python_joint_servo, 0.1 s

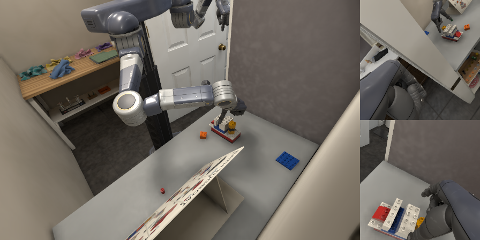R joints 49 70 -88 82 102 -66 -40, 481 -128 122, -18 6 -98, 34 94 0, 65, tips 15 -8 124, 15 101 125, 6 44 75, -10 40 66, -22 39 59. L joints 100 77 -43 123 116 -100 -10, 282 301 349, 1 0 -100, -77 64 0, 0, tips 21 -44 80, 17 -48 125, 6 -43 75, -10 -41 66, -23 -38 59. Torso joints 656. Base. Camera 649 -700 651, -45 58 -67, 85 51 -13
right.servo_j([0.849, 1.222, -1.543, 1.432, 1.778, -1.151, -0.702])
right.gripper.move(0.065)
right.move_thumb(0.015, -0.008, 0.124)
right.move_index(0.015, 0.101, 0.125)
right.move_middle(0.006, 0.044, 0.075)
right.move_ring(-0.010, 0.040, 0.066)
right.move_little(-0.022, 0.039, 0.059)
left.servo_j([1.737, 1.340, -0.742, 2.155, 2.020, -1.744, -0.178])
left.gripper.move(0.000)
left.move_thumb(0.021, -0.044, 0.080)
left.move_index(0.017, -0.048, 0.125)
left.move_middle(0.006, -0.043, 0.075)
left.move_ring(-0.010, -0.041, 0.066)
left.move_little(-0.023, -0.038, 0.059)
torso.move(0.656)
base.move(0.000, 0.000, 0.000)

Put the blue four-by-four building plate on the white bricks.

right.servo_j([0.886, 1.220, -1.545, 1.477, 1.707, -1.062, -0.556])
right.gripper.move(0.049)
right.move_thumb(0.015, 0.002, 0.125)
right.move_index(0.015, 0.090, 0.123)
right.move_middle(0.006, 0.044, 0.074)
right.move_little(-0.021, 0.039, 0.059)
left.move_thumb(0.022, -0.045, 0.081)
left.move_ring(-0.010, -0.040, 0.066)
